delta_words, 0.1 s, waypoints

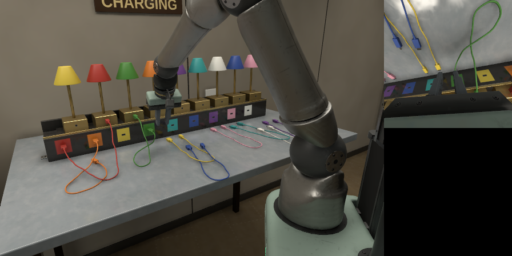R -114 265 877, -15 90 40, -93 0 -36, 23. Base. Camera 377, -1 32 95, 100 3 0

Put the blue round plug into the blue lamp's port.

R right 128 down 49 away 3 cw 1 B500500500
